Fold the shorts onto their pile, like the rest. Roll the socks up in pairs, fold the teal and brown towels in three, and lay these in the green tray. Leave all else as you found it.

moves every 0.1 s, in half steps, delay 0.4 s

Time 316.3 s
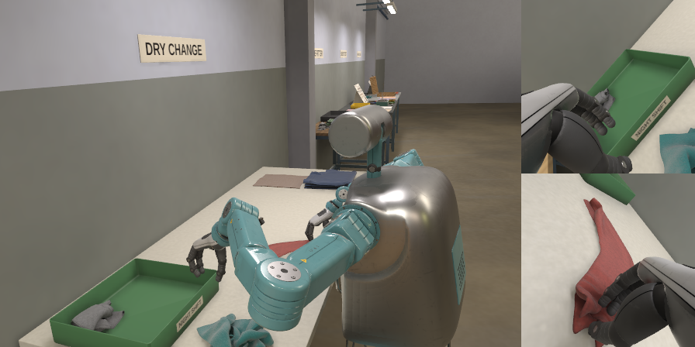C515 R553677638493600499401493485019t516529624i521564625m504563625e643597635 L463625486493600505585509449043t515482624i521425625m504424626e506589401

R498506499t500505500i500496500m500496500
Rt500506499i500495500m500496500
R500506500t500506499i500495500m500496500
Rt500507499i500495500m500495500
Rt500502499i500494499m500497500
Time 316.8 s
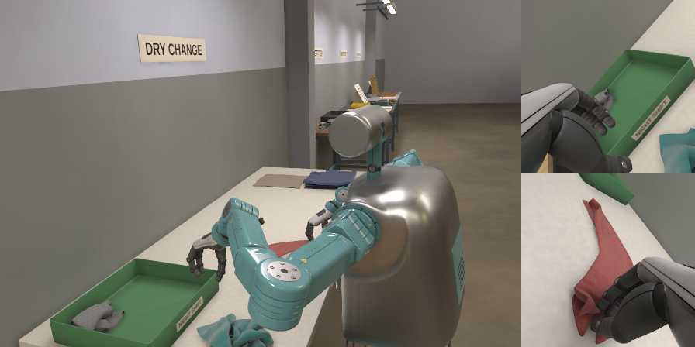C515 R553677638492600499401492486008t515535625i521558625m504557625e643598635 L463625486493600505585509449043t515482624i521425625m504424626e506589401

Ri500493499m500500499
Rt500510497m500497499
Rt501522493i499489495m501494497
Rt503531488i498484492m501490496
Rt504533485i498482491m501490495
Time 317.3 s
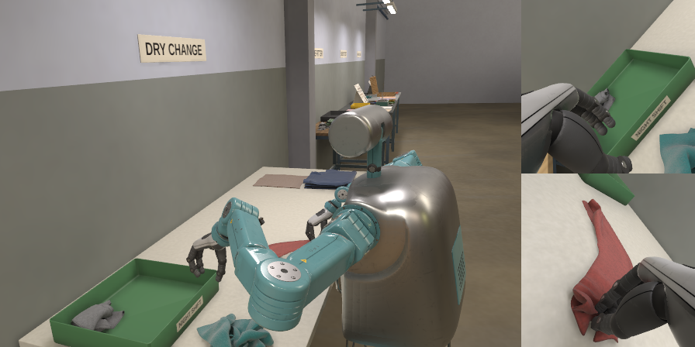C515 R552676638492600499401492486002t515536626i521553626m504553626e642598635 L463625486493600505585509449043t515482624i521425625m504424626e506589401

Rt504533485m500490495
hold
hold
hold
R500500500501498491500
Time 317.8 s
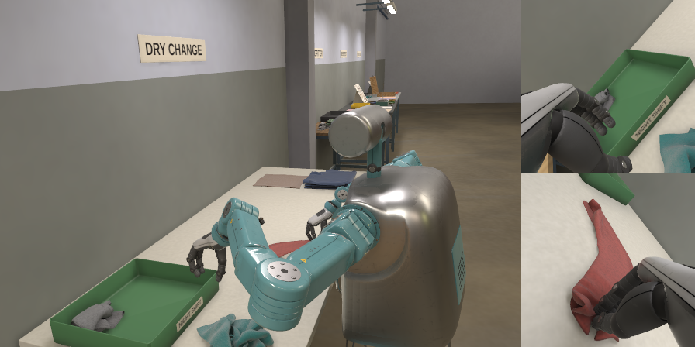C515 R552676638492600499401492486000t514538625i521551626m504553625e642598635 L463625486493600505585509449043t515482624i521425625m504424626e506589401

R496494499502500482500
R491488499503500478500
R488482499503500475500
R488484499505500472500t505526487m503489495
R486486500506502470500
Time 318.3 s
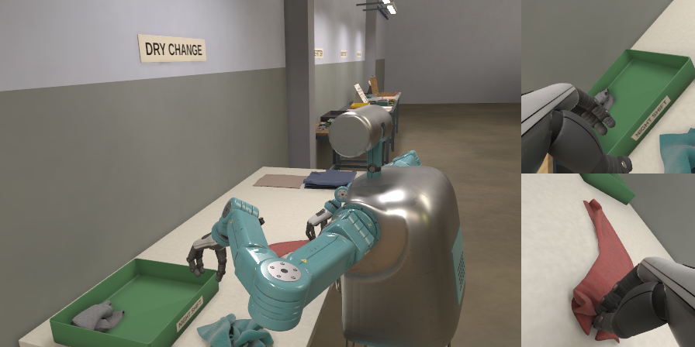C515 R552676638495600499401495485000t513539625i520551626m502553625e642598635 L463625486493600505585509449043t515482624i521425625m504424626e506589401

R484486499504502469500
R481488499504502466500
R480492498505500465500m500487493e427534511
R480496498507500466500
R478498497507502466500
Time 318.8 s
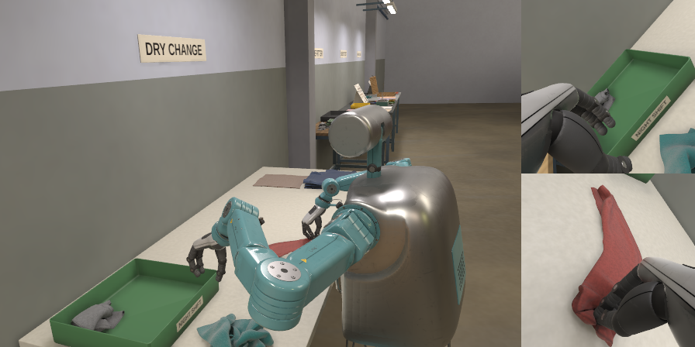C515 R550673638518598503403518486000t512544623i520546624m504555627e634606637 L463625486493600505585509449043t515482624i521425625m504424626e506589401

R478500497505502465500
R475504497505500465500
R475510497505500465500
R475512497505500467500
R475514497506500470500
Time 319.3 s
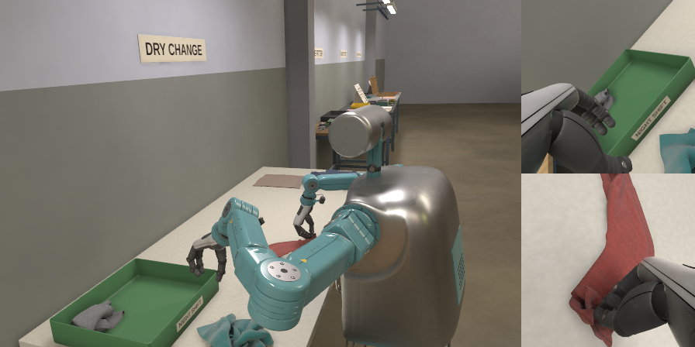C515 R546670638547588506413548488000t511545623i520546624m505555627e615615640 L463625486493600505585508449043t515482624i521425625m504424626e506589401

R475514497505500472500
R475514497504502473500
R475510497503502478500
R478508497502500482500
R487504498502498489500
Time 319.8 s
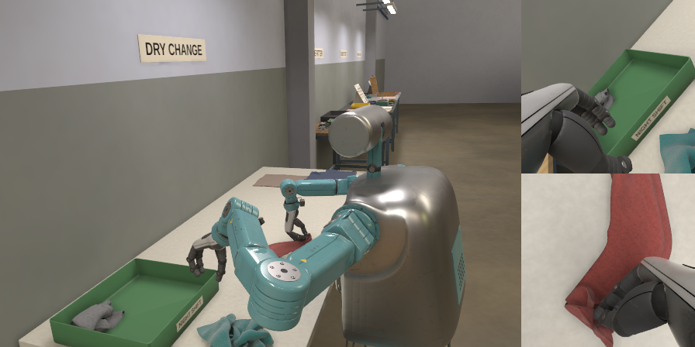C515 R541672637572569509432573491000t511545623i520546624m505555627e593619637 L463625486493600505585509449043t515482624i521425625m504424626e506589401

hold
R498502499
hold
Rt507524489i499487493
Rt506515493i500494496m500492495
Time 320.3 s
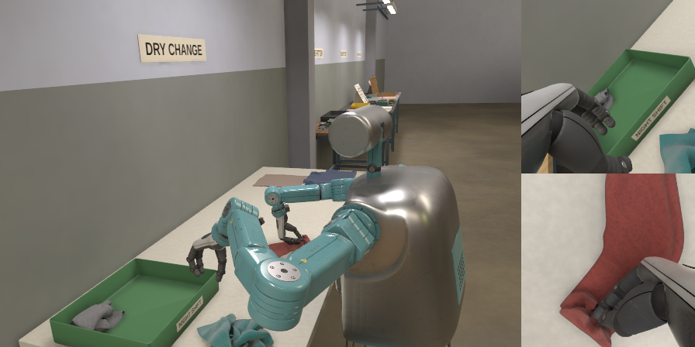C515 R536674637584554510447584493000t511545623i520546624m505555627e578620631 L463625486493600505585509449043t515482624i521425625m504424626e506589401

R502500501t504498499i500507500m499501497e502490504
Rt504486502i501516502m499507499e503486507
R503498502t503485502i500512502m500508499
Rt503486502i500511501m500509500
R502498501t501494501m500510501
R503498499t500499500i500504500
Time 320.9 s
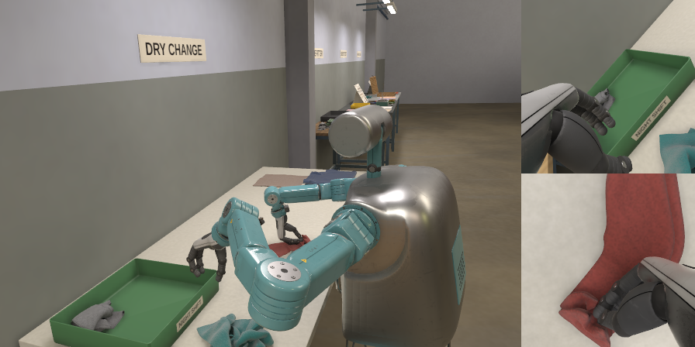C515 R535674637584554510446584493000t512545622i521548624m504556626e578619631 L463625486493600505585509449043t515482624i521425625m504424626e506589401

Ri500503501m500509502
R502500501i500501501m500508502
R502500501
Rm500507502
hold
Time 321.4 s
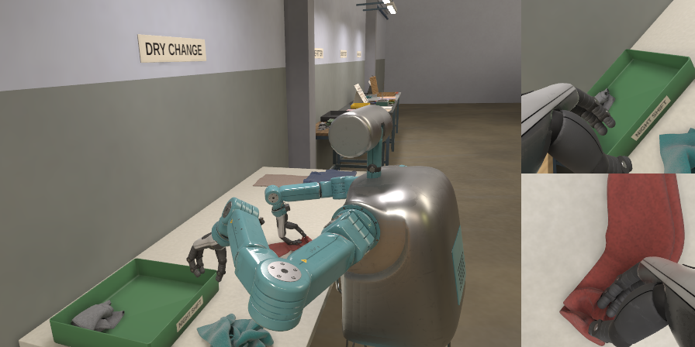C515 R536672637583554510446584494018t516529625i521563625m504561624e578618632 L463625486493600505585509449043t515482624i521425625m504424626e506589401

Rm500506502
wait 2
R489498498m499505502
R478492497499500502500
R473476496498500511500
R476462496498500520500m500501501
R484458499496500527500m500497499
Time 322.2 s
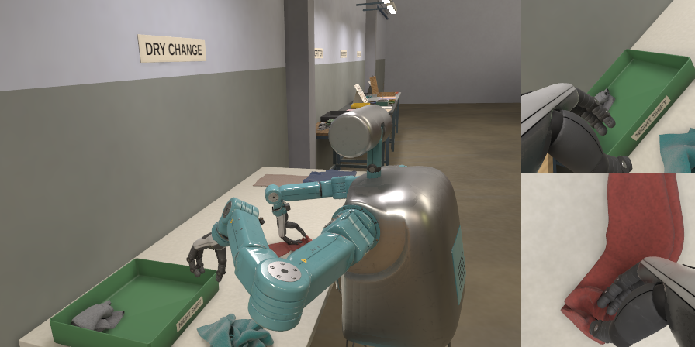C515 R536672637583554510446584494019t515530624i521563626m504564625e579618632 L463625486493600505585509449043t515482624i521425625m504424626e506589401

R493466500497500529500m501495499
R499478502496500531500
R504488501495500535500m500498499
R507494500494500537500m500499499e573496521
R509494501494500537500
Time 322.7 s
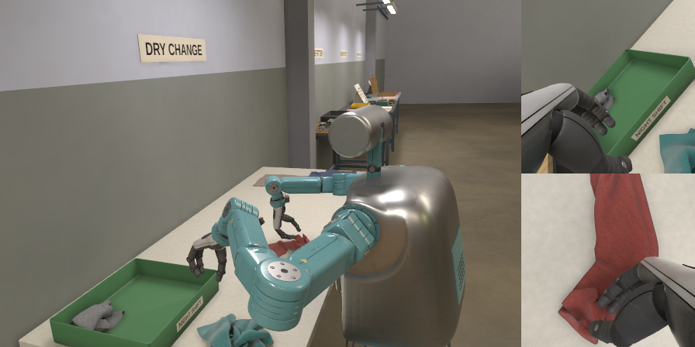C515 R530665636576565509436576492021t515530624i521564626m504568627e580615634 L463625486493600505585509449043t515482624i521425625m504424626e506589401

R511494502494500537500
R513496502494500537500
R516496501493500539500
R519498501493500539500
R522498503494498537500
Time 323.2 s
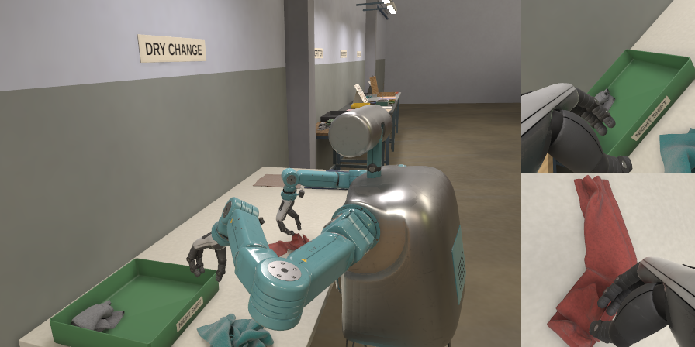C515 R530662636548587506413549489018t515530624i521564626m504564625e597614639 L463625486493600505585509449043t515482624i521425625m504424626e506589401

R527498504495498535500
R529500503495500535500
R530500502495500533500
R533500501496500531500
R532500503495498528500
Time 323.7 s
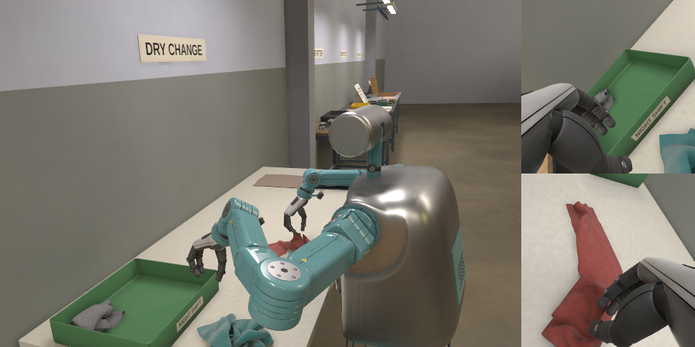C515 R534662636516599502402516486018t515530624i521564626m504563625e619612640 L463625486493600505585509449043t515482624i521425625m504424626e506589401

R532500503496498524500
R528500502498500520500
R518500502498502513500
R506500502
hold
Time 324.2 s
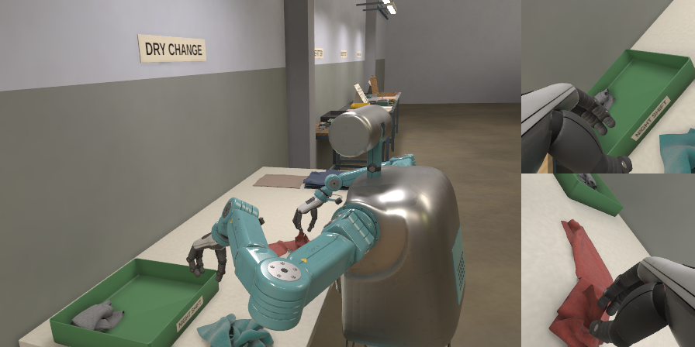C515 R541662637487599498402487486018t515530624i521564626m504563625e639601636 L463625486493600505585509449043t515482624i521425625m504424626e506589401

hold
hold
hold
hold
hold
R512502503501500498500t500495500i500505500m500505500
